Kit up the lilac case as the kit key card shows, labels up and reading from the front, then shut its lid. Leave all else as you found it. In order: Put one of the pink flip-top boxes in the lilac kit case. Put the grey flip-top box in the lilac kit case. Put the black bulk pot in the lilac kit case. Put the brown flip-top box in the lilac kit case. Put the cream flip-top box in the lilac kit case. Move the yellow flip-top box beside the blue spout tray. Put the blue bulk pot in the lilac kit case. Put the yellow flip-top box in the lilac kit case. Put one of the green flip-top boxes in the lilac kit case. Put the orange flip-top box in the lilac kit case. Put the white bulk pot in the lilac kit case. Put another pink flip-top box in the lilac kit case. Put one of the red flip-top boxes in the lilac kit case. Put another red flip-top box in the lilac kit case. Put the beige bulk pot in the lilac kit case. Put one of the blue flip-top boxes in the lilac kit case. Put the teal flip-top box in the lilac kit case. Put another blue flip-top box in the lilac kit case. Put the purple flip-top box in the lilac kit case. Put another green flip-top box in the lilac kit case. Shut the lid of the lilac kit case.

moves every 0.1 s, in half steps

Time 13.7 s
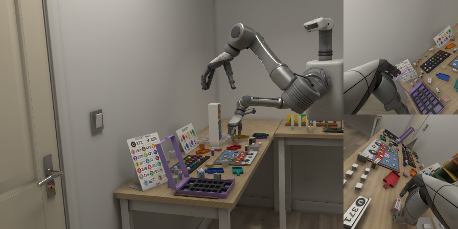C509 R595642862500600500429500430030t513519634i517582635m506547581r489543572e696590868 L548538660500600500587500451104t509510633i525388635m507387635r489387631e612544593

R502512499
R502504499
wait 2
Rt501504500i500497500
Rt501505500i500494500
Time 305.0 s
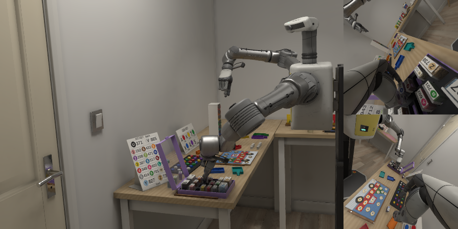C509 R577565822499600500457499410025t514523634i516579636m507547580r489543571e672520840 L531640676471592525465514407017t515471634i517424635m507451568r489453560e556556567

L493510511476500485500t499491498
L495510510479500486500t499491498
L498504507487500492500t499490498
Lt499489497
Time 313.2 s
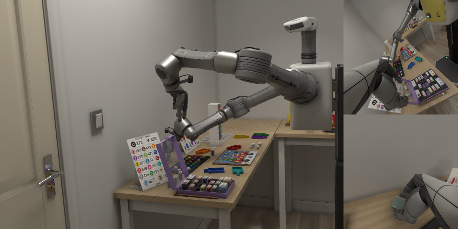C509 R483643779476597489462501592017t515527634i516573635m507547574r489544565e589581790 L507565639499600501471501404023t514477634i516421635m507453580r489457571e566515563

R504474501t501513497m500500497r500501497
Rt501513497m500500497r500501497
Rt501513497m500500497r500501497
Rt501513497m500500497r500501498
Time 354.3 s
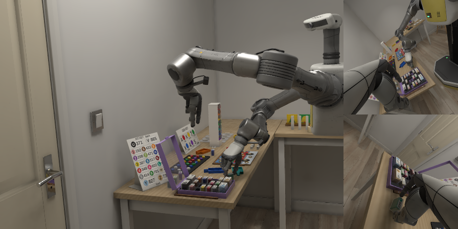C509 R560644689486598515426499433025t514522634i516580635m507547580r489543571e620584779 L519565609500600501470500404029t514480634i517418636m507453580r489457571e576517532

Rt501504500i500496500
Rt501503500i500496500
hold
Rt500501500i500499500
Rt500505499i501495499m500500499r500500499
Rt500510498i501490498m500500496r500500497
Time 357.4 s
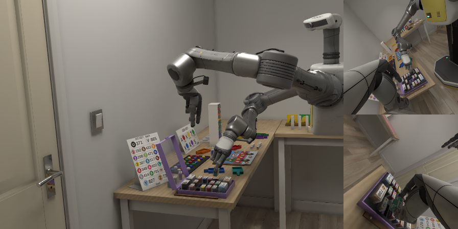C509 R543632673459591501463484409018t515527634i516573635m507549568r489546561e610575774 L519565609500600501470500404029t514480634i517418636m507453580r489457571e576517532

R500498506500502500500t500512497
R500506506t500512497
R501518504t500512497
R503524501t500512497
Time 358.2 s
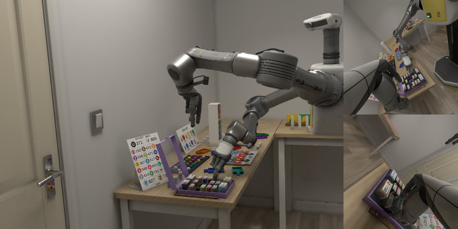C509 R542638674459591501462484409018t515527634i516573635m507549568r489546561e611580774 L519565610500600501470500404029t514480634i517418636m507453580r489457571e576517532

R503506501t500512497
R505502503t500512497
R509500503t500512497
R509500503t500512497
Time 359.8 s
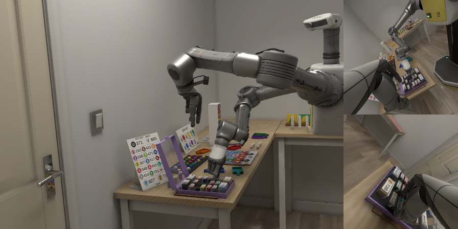C509 R541643674481598507460499408018t515527634i517574635m507549568r489546561e600564767 L519565610499600501470500404028t514480634i517419636m507453580r489457571e576517532

Ri500501500 Li500505500
Lt501495500i500505500
Rt500499500i500501500 Lt500496499i500504499
R503496501i500501500 Lt501491498i501508498m500500498r500500498
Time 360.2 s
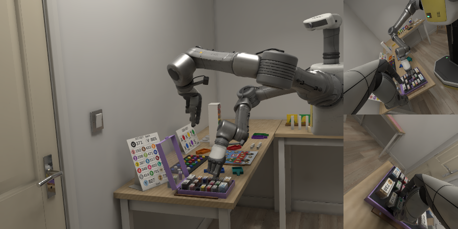C509 R541643674481598507460499408020t515526634i516575635m507549568r489546561e599564767 L519565609500600501470500404021t514475634i517424636m507453580r489457571e576517532

R503492501t500498500i500502500 Lt500500499i499500500m499500500r500499500
R504486501 Lt500497500i500503500r500500499
R504474501m500499503r500499502 Lt500494499i500506499m500500498r500500498
R503460501t500499500i500501500m500498507r500499505 Lt500502500i500499500m500500501r500500501
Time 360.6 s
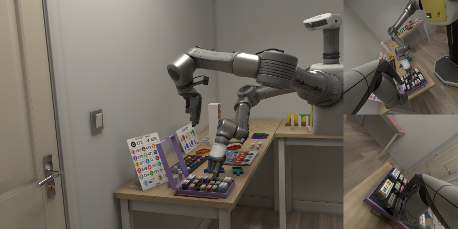C509 R541640674481598507460499408023t514524634i516577635m507549568r489546561e599562767 L519565610500600501470500404013t515470633i517429635m506453579r489456570e576517532

R509446520498500494500m500498508r500497507 Lt499503501
R523432549494502487500i500501500m500499508r500498507e511408541 Lm500500502r500500502
R534426577490502482500m499500506r500499505
R539428594489500480500r500500504
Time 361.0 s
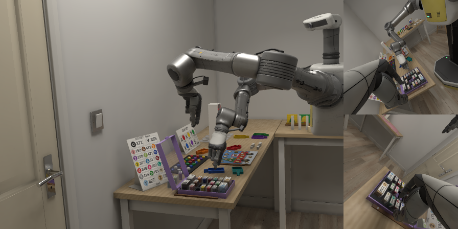C509 R544629680486599504459498409023t514524634i516578635m507547577r489544568e602546776 L518565609500600501470501404017t515473634i517426635m507453580r489456571e576517532

R541432600490500482500
R540436603492502484500
R540438603493502485500
R540438603494500487500m500500501
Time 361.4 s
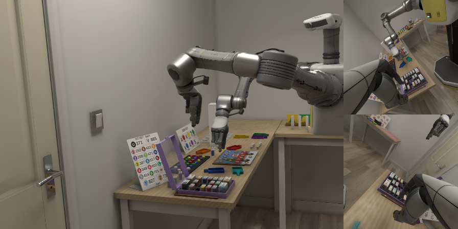C509 R552615701497600497459497409023t514524634i516579635m506547579r489544571e615521786 L519565610500600501470500404018t515473634i517426635m507453580r489456571e576517532

R544438603496500489500
R544440603497500490500
R543442606498500492500
R543442606500500494500
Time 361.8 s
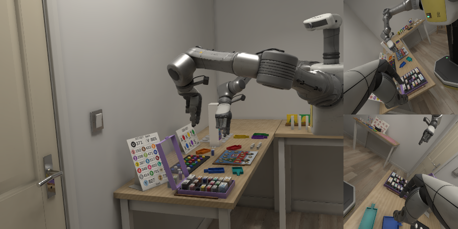C509 R562601726504600493458495409023t514524634i516579635m506546580r489544571e635518799 L519565610500600501470501404018t515473634i517426635m507453580r489456571e576517532

R543442606500500494500e584488531
R543442604e580486524
R543444604501500497500e580486520
R544444608e576486515
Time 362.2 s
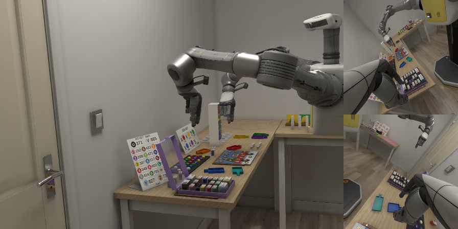C509 R571589747505600493458496410023t514524634i516579635m506546580r489544571e655515805 L519565609500600501470501404018t515473634i517426635m507453580r489456571e576517532

R546444607502502499500e573486510
R546444607504502501500e570486507
R547444605505500503500e564486502
R546446601505500503500
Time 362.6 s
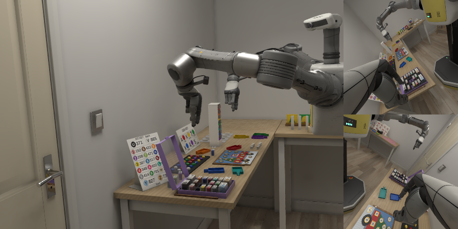C509 R579578767504600495457497410023t514524634i516579635m506546580r489544571e672511807 L519565610500600501470500404018t515473634i517426635m507453580r489456571e576517532

R543450593505502503500
R540456584506500504500
R535466568506500504500
R528474554
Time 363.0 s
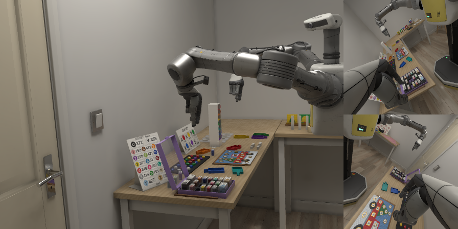C509 R589568787500600498456498410023t514524634i516579635m506546580r489544571e683510806 L519565610499600501470500404018t515473634i517426635m507453580r489456571e576517533

R519484534503500501500
R509492514
hold
R502498499
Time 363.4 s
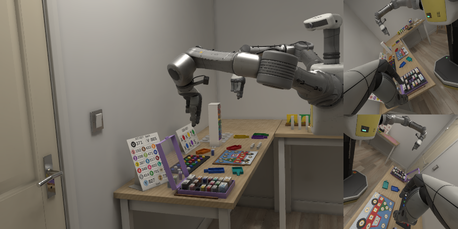C509 R591566792499600499456499410023t514524634i516579635m506546580r489544571e685510806 L519565610499600501470500404018t515473634i517426635m507453580r489456571e576517533

hold
hold
hold
L503498497
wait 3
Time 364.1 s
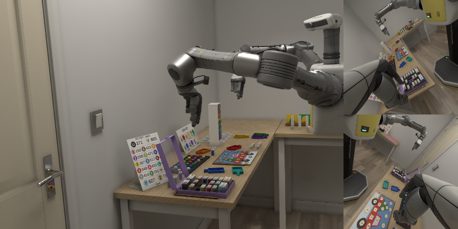C509 R591566792499600499456499410023t514524634i516579635m506546580r489544571e685510806 L519565609499600501470500404018t515473634i517426635m507453580r489456571e576517532

B503500500
B513500500
B526501501
R494504502 B537501501
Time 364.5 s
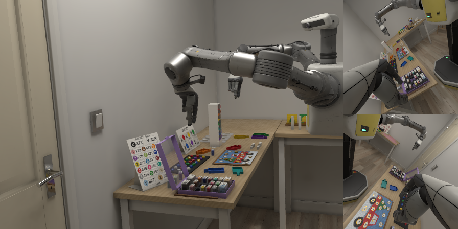C509 R585565794498600499457499410023t514524634i516579635m506546580r489544571e679510808 L513565611499600501471500404018t515473634i517426635m507453580r489456571e571517534

B541501501
B539501500
B531501500
B519500500
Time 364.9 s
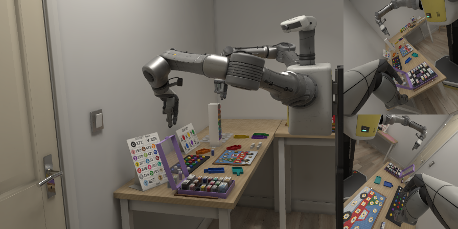C509 R568566800500600499457499410023t514524634i516579635m506546580r489544571e665510813 L496566617500600500471500404018t515473634i517426635m507453580r489456571e556517540

hold
hold
hold
hold
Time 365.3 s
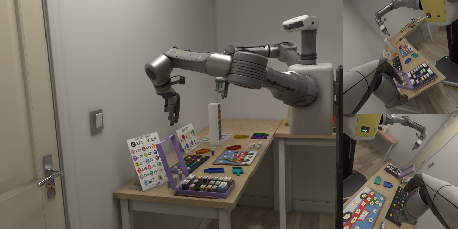C509 R570565799499600499457499410023t514524634i516579635m506546580r489544571e664510814 L499565617499600501471500404018t515473634i517426635m507453580r489456571e555517540

hold
hold
hold
hold
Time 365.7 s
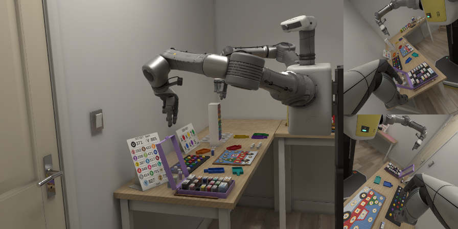C509 R569566799499600499457499410023t514524634i516579635m506546580r489544571e663510814 L497565617500600500471500404018t515473634i517426635m507453580r489456571e555517540

hold
hold
L491504530493500498500
L481512563487500494500
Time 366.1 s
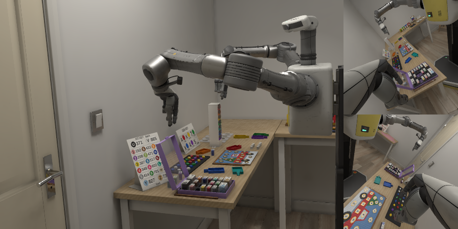C509 R569565799499600499457499410023t514524634i516579635m506546580r489544571e663510814 L497565619500600499471499404018t515473634i517426635m507453580r489456571e553518542

L473528591485502492500
L469542605487502492500
L467552612491502490500
L465554612493500492500e420538604
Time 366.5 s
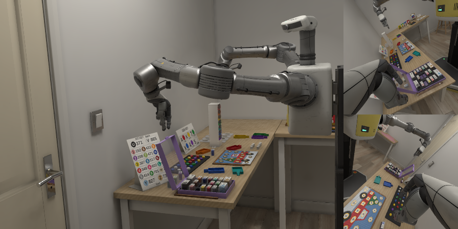C509 R569566800499600499457499410023t514524634i516579635m506546580r489544571e663510814 L490574640508599489469492405018t515473634i517426635m507453580r489456571e535525559

L466556614498500492500e429538610
L467556612502500493500e438542611
L467556612504500492500e450544611
L468556607506500492500e458544615
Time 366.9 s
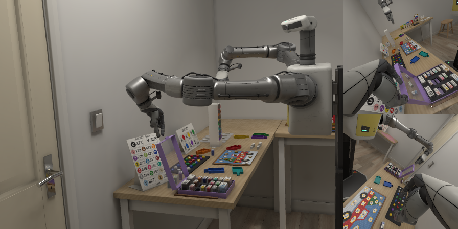C509 R569566800499600499457499410023t514524634i516579635m506546580r489544571e663510814 L482587667516598488468494405018t515473634i517426635m507453580r489456571e522533582

L472558589508500493500
L479560566507500496500
L490556533
L498552507
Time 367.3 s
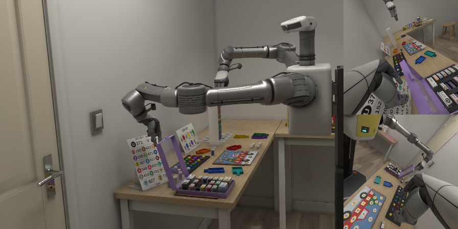C509 R569566800499600499457499410023t514524634i516579635m506546580r489544571e663510814 L478600680520598491468498405018t515473634i517426635m507453580r489456571e517542598

L501530497503498501500
hold
L501498497
hold
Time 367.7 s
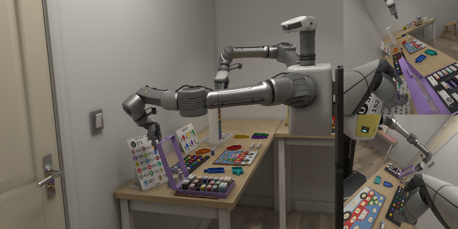C509 R569566800499600499457499410023t514524634i516579635m506546580r489544571e663510814 L478603680520598492468499405018t515473634i517426635m507453580r489456571e517545598

hold
hold
L501498496
L499498496
hold
